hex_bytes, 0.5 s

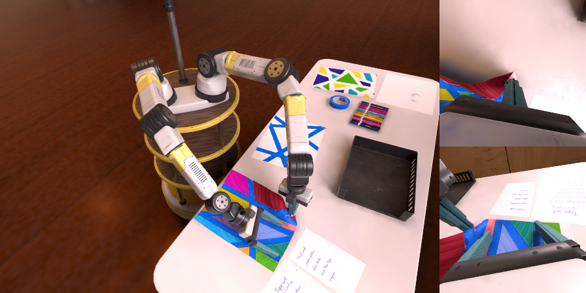R 143 911 431, 78 58 -23, -29 0 -96, 110. L 221 902 536, 4 100 -3, 79 -5 -61, 1. Camera 929, -5 70 71, 100 7 0

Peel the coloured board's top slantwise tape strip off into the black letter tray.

8008018008008008000007736D07B084879B871FF6
